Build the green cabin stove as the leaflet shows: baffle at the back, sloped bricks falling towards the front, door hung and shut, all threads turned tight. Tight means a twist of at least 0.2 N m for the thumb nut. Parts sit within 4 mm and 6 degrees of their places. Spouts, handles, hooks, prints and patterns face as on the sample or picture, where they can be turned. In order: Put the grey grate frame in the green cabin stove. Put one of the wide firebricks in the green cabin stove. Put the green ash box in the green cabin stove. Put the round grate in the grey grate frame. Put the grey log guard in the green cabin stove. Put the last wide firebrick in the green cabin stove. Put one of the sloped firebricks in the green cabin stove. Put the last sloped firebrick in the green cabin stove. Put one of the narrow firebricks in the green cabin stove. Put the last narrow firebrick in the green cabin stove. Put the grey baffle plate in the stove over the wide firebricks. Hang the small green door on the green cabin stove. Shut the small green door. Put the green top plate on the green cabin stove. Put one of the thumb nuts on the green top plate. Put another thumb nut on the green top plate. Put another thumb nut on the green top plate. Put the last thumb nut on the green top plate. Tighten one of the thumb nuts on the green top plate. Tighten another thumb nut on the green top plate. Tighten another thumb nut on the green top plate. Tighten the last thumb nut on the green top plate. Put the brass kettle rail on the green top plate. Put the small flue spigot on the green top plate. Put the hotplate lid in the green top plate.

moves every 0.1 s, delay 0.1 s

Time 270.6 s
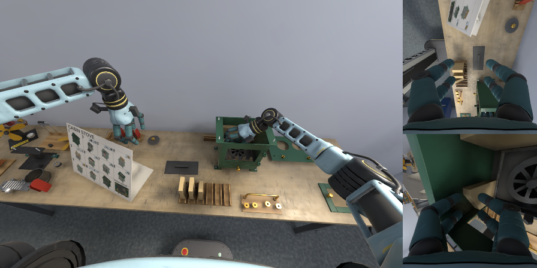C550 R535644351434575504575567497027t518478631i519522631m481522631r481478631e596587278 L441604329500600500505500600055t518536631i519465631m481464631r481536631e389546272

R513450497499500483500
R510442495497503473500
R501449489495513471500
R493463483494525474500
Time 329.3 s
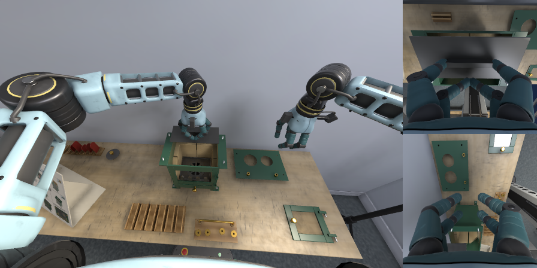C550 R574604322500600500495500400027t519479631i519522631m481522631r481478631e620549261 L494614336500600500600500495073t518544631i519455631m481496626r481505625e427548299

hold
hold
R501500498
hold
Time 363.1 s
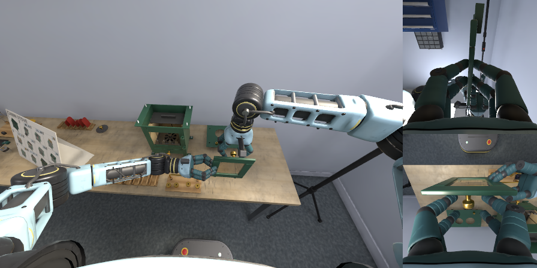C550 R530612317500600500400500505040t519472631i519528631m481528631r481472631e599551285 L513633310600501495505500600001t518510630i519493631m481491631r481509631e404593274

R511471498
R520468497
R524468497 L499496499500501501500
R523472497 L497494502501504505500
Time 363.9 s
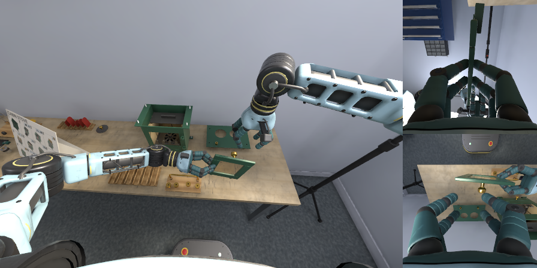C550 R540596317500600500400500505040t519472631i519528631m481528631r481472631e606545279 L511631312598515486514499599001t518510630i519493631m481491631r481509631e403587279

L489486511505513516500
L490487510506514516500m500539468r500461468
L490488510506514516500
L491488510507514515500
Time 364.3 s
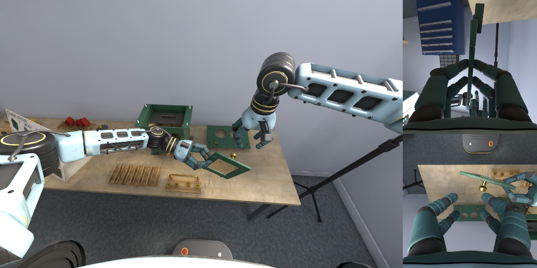C550 R540596316500600500400500505040t519472631i519528631m481528631r481472631e607545279 L508628315591534475528498596001t518510630i519493631m481491631r481509631e405574286

L491489510507514515500
L491490510508515514500
Re499502501 L490490510508516513500e523477515
Re499497500 L490490509508516512500e524479514
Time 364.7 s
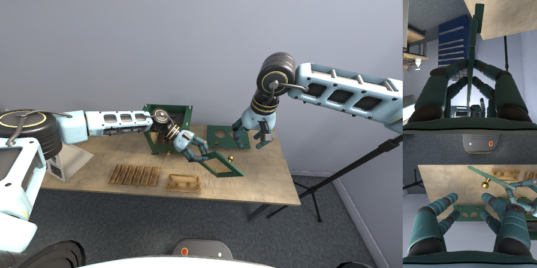C550 R540596316500600500400500505040t519472631i519528631m481528631r481472631e606545279 L504626319574556463546497589001t518510630i519493631m481491631r481509631e410564292

L490491509508516512500e522479511
L490492508509516511500
L490492507510517510500
L490492506510518509500
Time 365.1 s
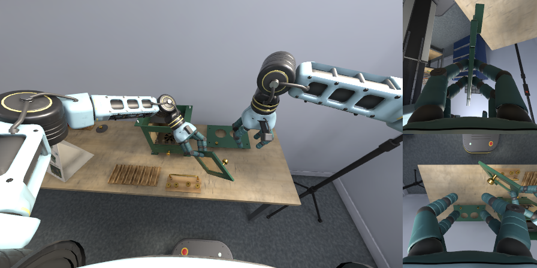C550 R540596316500600500400500505040t519472631i519528631m481528631r481472631e606544278 L500624322556571457563497578001t518510630i519493631m481491631r481509631e417555296

L491494505508515507500
hold
hold
L499496499500501499500t500476486
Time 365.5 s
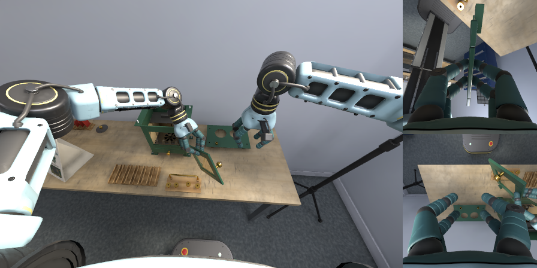C550 R540595316500600500400500505040t519472631i519528631m481528631r481472631e606544278 L497623324543579456574497567001t518510630i519493631m481491631r481509631e422551298

hold
hold
L495496500503506501500
L492495502506512504500
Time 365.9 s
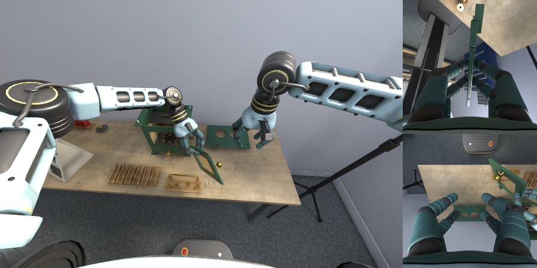C550 R540595316500600500400500505040t519472631i519528631m481528631r481472631e606544278 L497623324542579456575497566001t518510630i519493631m481491631r481509631e423551298

L489495503509517505500
L488495503510518506500
L488495502511518505500
L487495502511519505500
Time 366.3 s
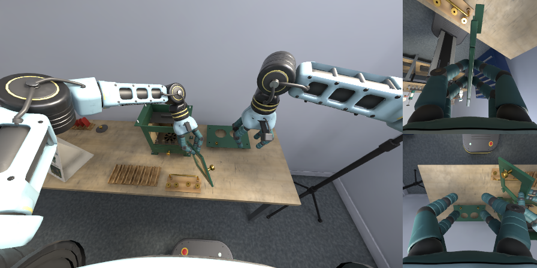C550 R540596316500600500400500505040t519472631i519528631m481528631r481472631e606544278 L493623325528587459586496550001t518510630i519493631m481491631r481509631e425548298

L487495501511519505500
L486496501511519504500
L485496502511519504500
L484496502510520503500e501489499
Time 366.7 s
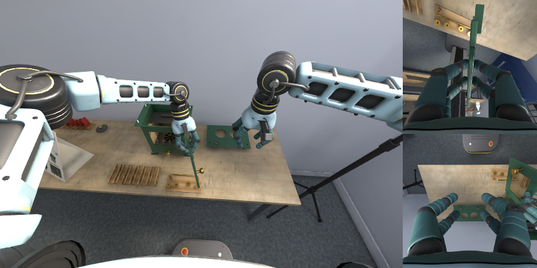C550 R540595316500600500400500505040t519472631i519528631m481528631r481472631e606544278 L489623326516593465595496532001t518510630i519493631m481491631r481509631e426544298

L483496502510521503500
L482497501509521502500
L481498501508521501500
R500499498 L479498502507521500500
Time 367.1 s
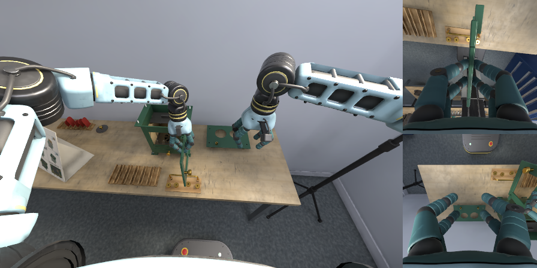C550 R540596316500600500400500505040t519472631i519528631m481528631r481472631e606544278 L483623328505597475600497507001t518510630i519493631m481491631r481509631e425541297

L478499502506521499500
L477499502506522498500t501476487m500539467
L477499502505522498500
L476499502505522498500
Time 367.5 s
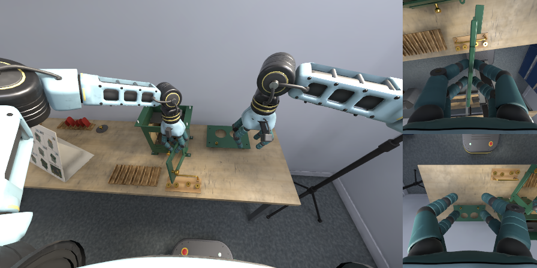C550 R540596316500600500400500505040t519472631i519528631m481528631r481472631e607544278 L475624329500599484597497478001t519510630i519493631m481491630r481509631e420540295

L476499502505522498500
L477500502505522498500
L477500502505522498500e484498491
L477500502505522498500
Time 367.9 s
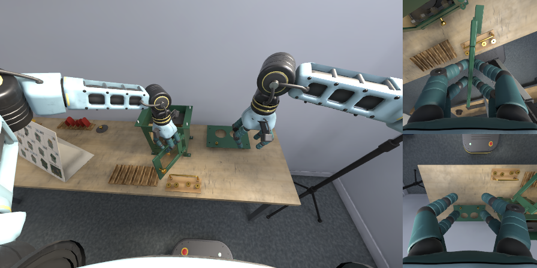C550 R540596316500600500400500505040t519472631i519528631m481528631r481472631e607544278 L468625330499599490590496456001t519511630i519493631m481491630r481509631e413540292

L477502505506522498500
L478505509505521499500
L483510515504517499500
L488513519503512499500
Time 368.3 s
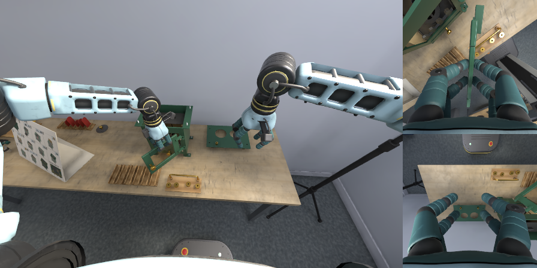C550 R540596316500600500400500505040t519472631i519528631m481528631r481472631e607544278 L459628333500600497573498431001t519511630i519493631m481491630r481509631e407541288

L495509515
L498503507
hold
hold
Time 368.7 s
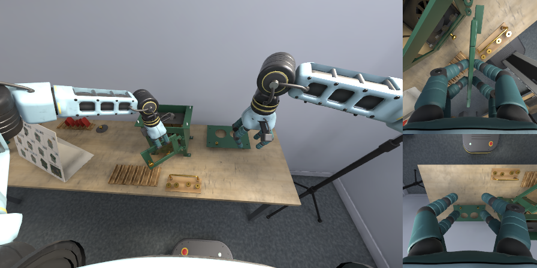C550 R540596316500600500400500505040t519472631i519528631m481528631r481472631e607544278 L457632338500600499567499426001t519511630i519493631m481492630r481509631e407544289

hold
hold
hold
hold
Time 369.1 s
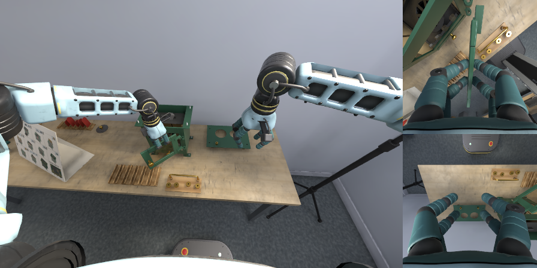C550 R540596316500600500400500505040t519472631i519528631m481528631r481472631e607544278 L457632338500600499567499426001t519511630i519493631m481492630r481509631e407544289

L502496499
hold
hold
hold
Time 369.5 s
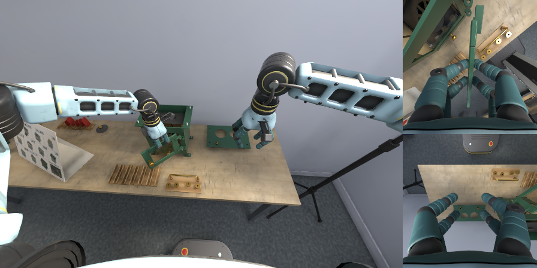C550 R540596316500600500400500505040t519472631i519528631m481528631r481472631e607544278 L457632338500600499567499426001t519511630i519493631m481492630r481509631e407544289

hold
R493508499502496501500t500488500i500512500m500513500r500488500
R484517500505491501500t500476500i500524500m500525500r500476500 Lt500476487m500539466r500460467
R476526501508486501500t500466500i500535500m500535500r500466500
R471530501510483502500t500473500i500528500m500529500r500471500
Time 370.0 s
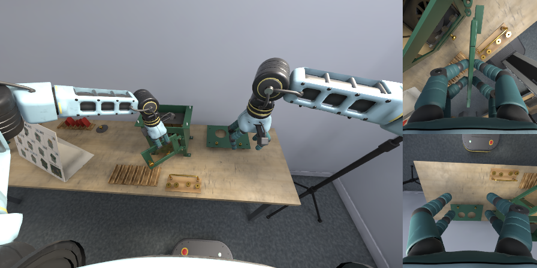C550 R537600317499600503400499498070t519455632i519542632m481542632r481458632e606545279 L457632338500600499567499426001t519511630i519493631m481492630r481509631e407544289

R468533501511481502500i500518499m500518499
R468535501511480503500i500508499
R467535501512480503500
R468535502511480504500
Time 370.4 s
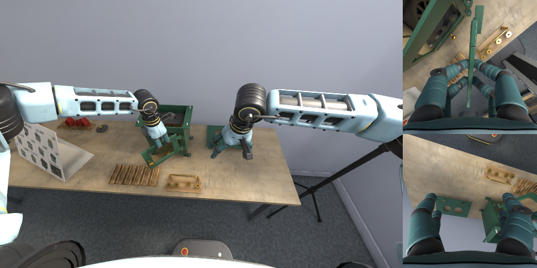C550 R526611318495599515403499476111t519434631i519565631m481565631r481434631e601549283 L457632338500600499567499426001t519511630i519493631m481492630r481509631e407544289

R468535502511480505500
R468535502511481505500
R468535502511481506500
R468535502511481506500e486518507
